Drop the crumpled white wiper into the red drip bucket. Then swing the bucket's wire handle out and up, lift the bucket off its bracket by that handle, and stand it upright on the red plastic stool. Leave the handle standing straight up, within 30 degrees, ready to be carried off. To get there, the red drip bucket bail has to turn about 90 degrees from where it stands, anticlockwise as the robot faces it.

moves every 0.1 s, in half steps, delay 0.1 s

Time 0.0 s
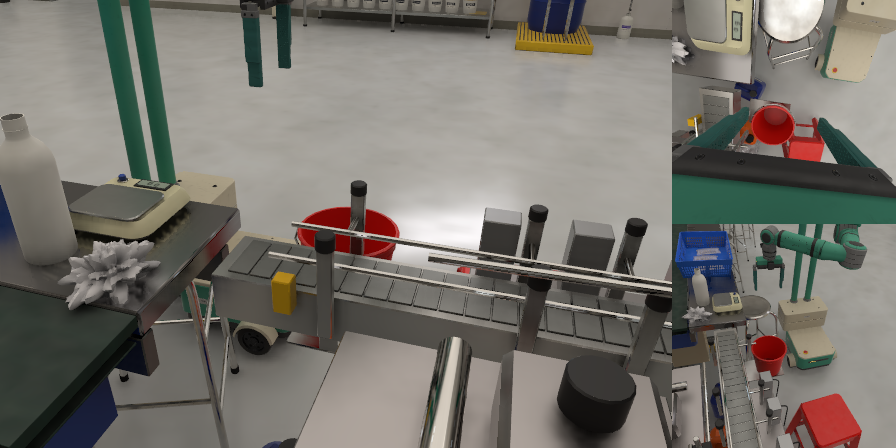C529 R469569515500600500529500596128e544502576

hold
R496500493499496501500
R488502481497488506500
R479506467497478511500
R473506455495472514500
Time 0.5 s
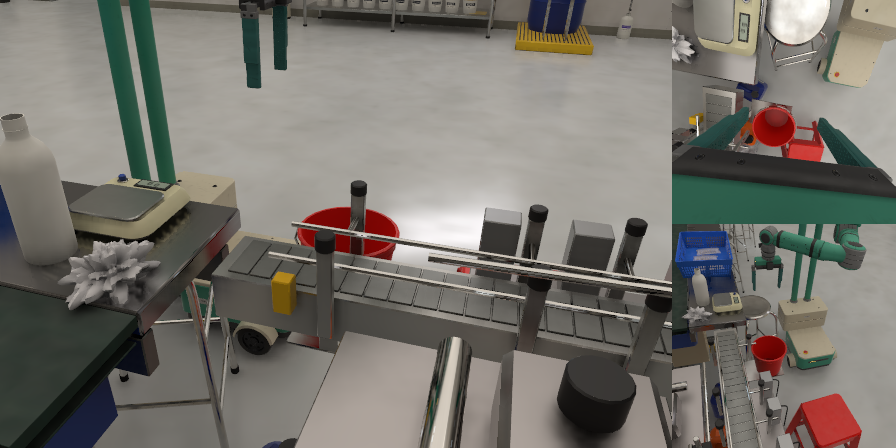C529 R466570511496600499520502598128e543504574

R469506451493468516500
R467506450493468516500
R469508449493468516500
R469508449492468517500
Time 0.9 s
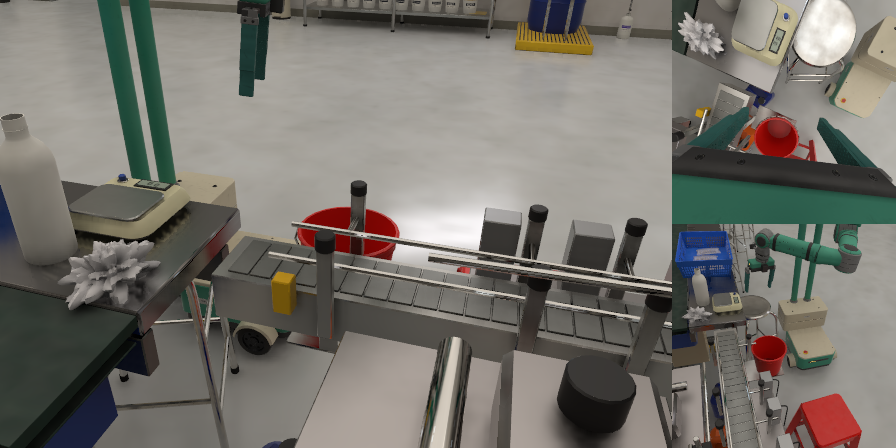C529 R460571501487599493499507600128e542507572

R469506449492468517500
R469506449493468516500
R470506447493468516500
R472506448492468517500
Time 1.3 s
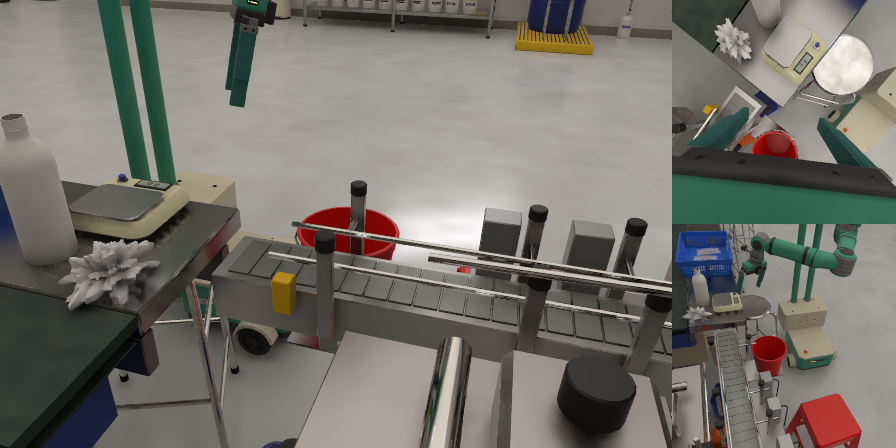C529 R454572490478596485474509596128e539512569

R472506448492468517500
R469506449492468517500
R470504447493468516500
R472504448493468516500
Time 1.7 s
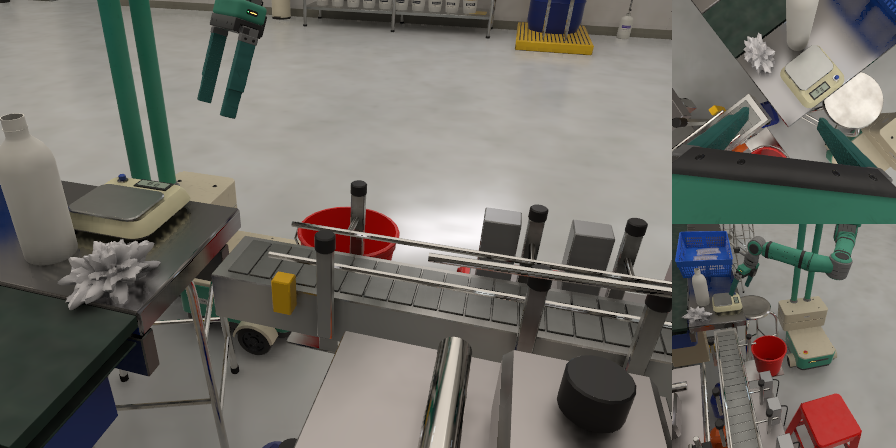C529 R447574479471592474451509587128e536517567

R470506447492466517500
R472508446492466517500e480530486
R466514437493468516500e470534480
R461524428493470516500
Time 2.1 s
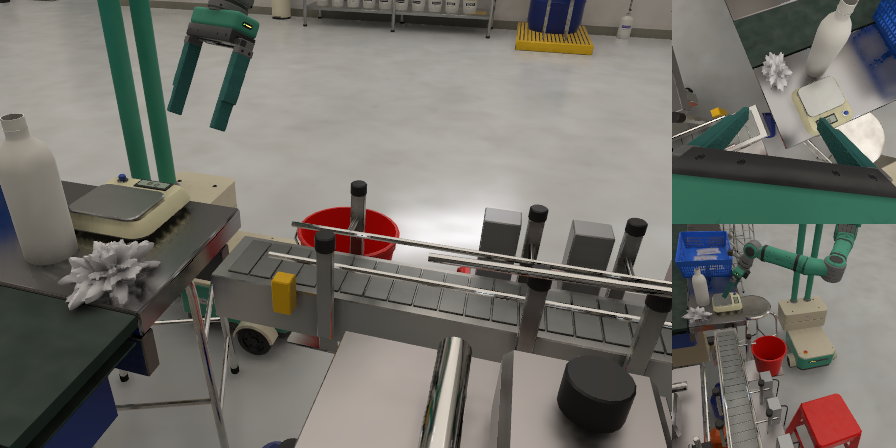C529 R441575467468587463430505571128e532522563

R455534422493474513500
R455544419493478510500
R457550421496484507500
R460556426496490504500
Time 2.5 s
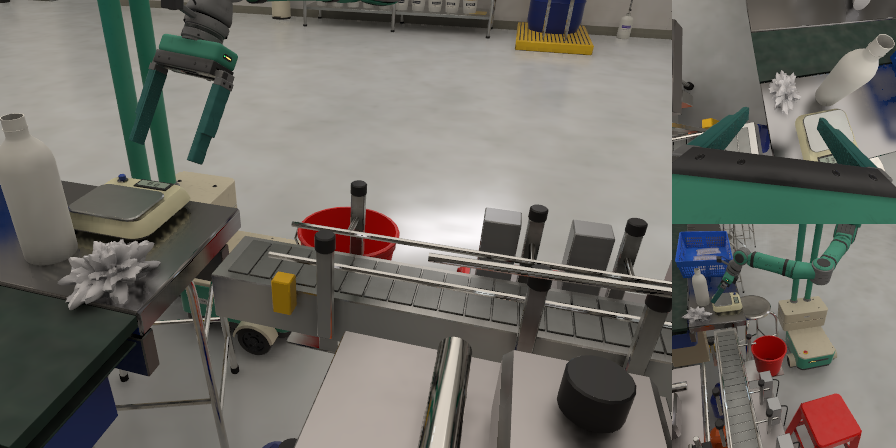C529 R431585448468583454417500557128e517530554

R466550440
R478538457
R488520475
R495508490
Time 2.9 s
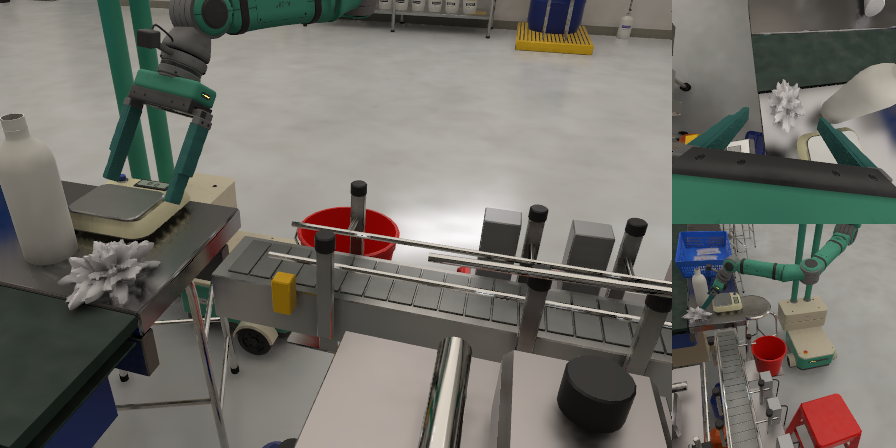C529 R425593438469582452416500555128e506534550

hold
hold
R491520489
R481544476
R474562470
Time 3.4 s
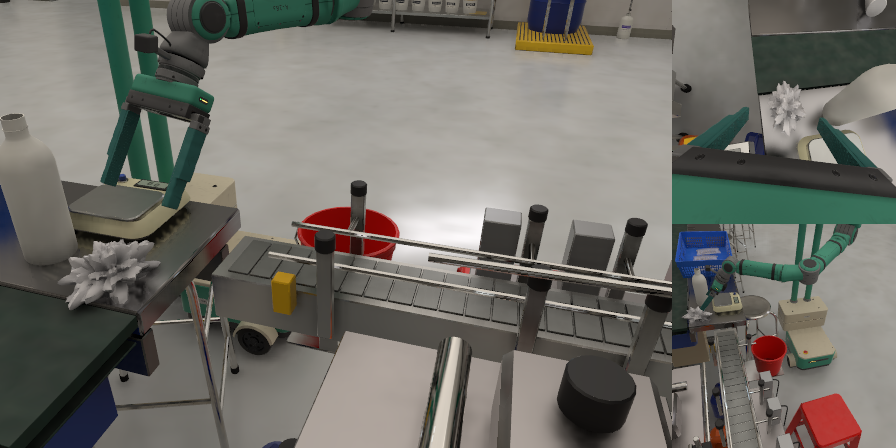C529 R424596437468582452417500555128e502536548

R474564467
R472568465
R472566465
R475558468
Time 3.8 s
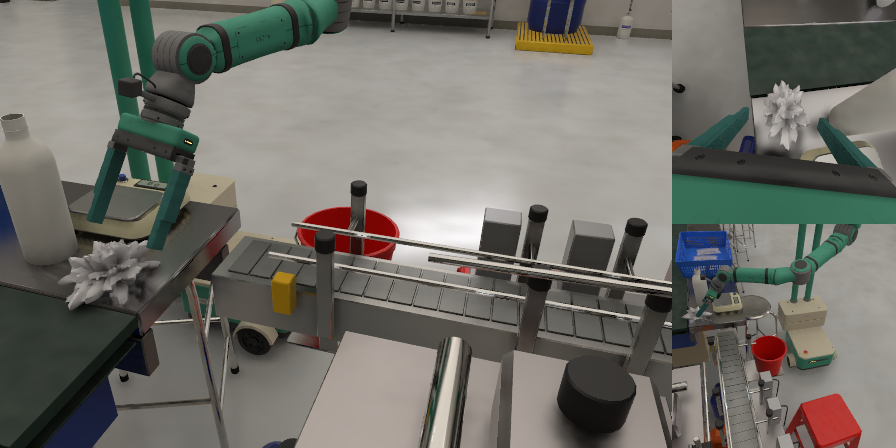C529 R418611429468582452417500555128e488542546

R481548474
R485536478
R488530483
R494516489
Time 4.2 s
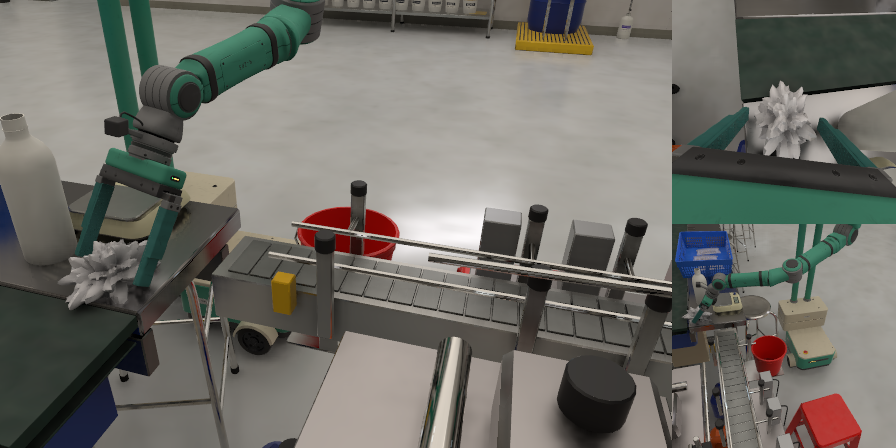C529 R414620424468582452417500555128e476546544

hold
hold
R500500500500500500460
R500500500500500500460
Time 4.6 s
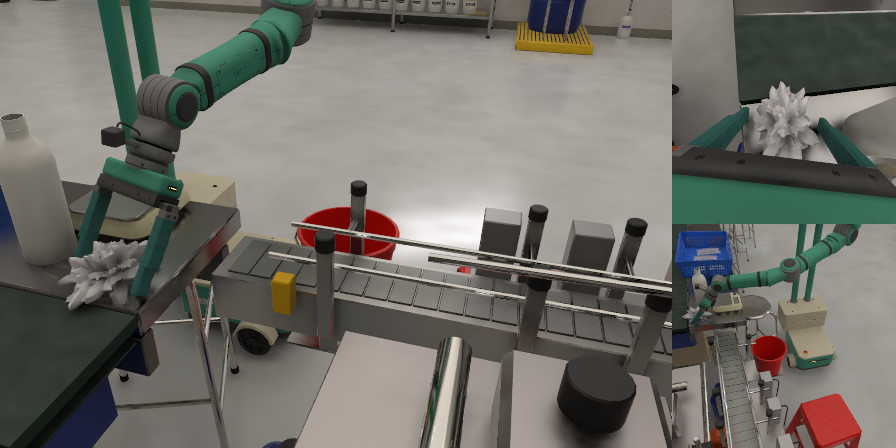C529 R414622423469582452416500555128e475546544

R500500500500500500460
R500498500500500500490
R500498500500500500490
R500500500500500500490
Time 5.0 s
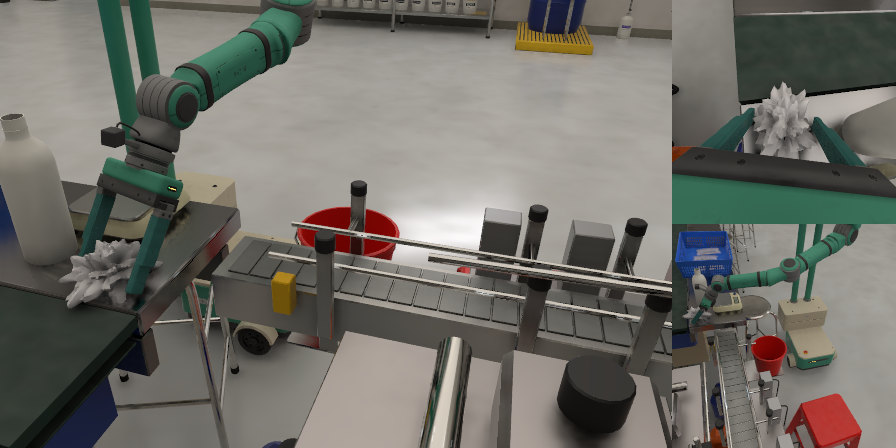C529 R413622423468582452417500555105e475546544

R501500501500500500490
R501502501500500500490
R500502500500500500490
R500502500500500500490
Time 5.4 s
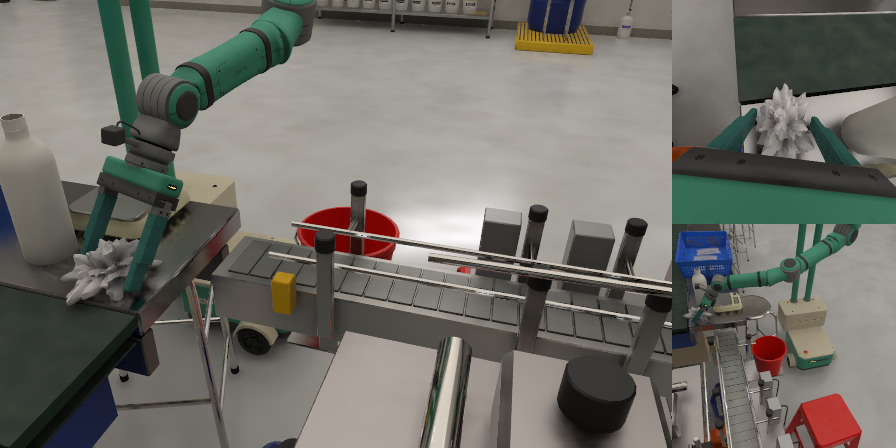C529 R413621423468582452417500555097e475546544

R500502500500500500490
R500502500501500499490
R500504500500500497490
R500502500499500499490
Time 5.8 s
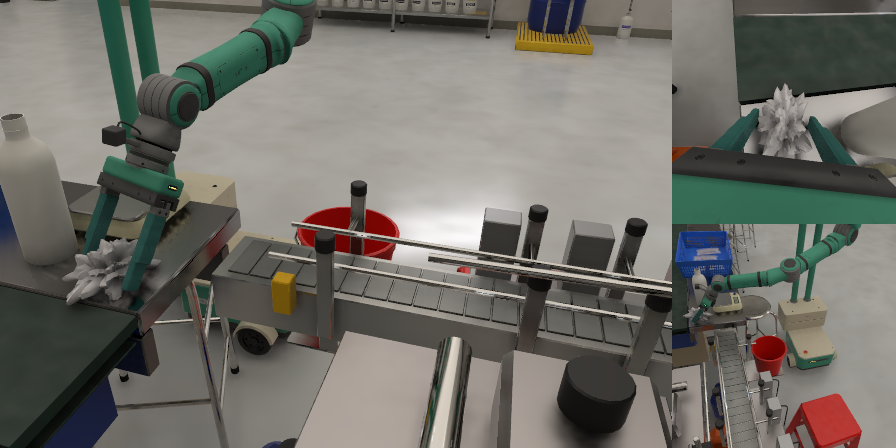C529 R413621423468582452417499555091e475546544

R501502499500500500490
R501504499500500500490
R500502500499500499490
R501502501499500499490
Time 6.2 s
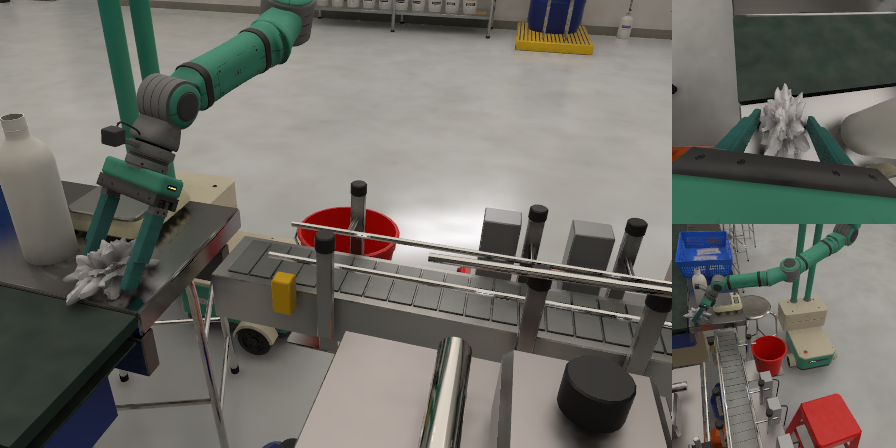C529 R413622423468582452417499555085e475546544

R500502500501500499490
R500502500501500499490
R500502500500500500490
R501498501500500500490
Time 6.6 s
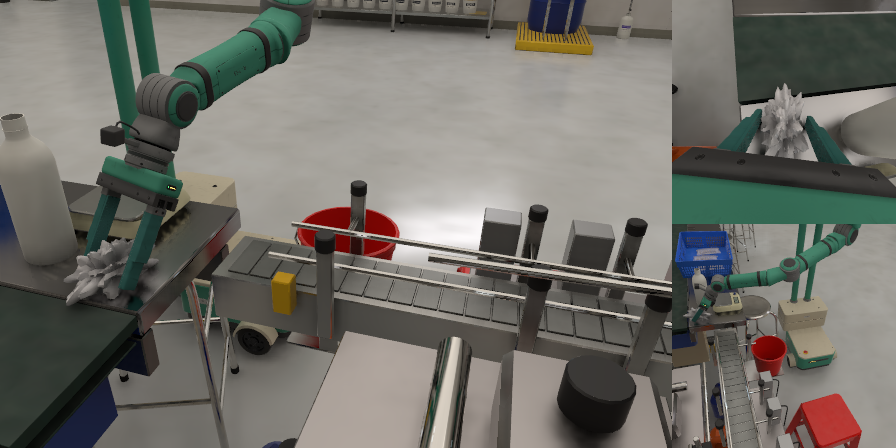C529 R413622423468582452417500555080e475546544

R506474505499500499490
R509444511499500499490
R512416517500500500490
R516402524501504499490
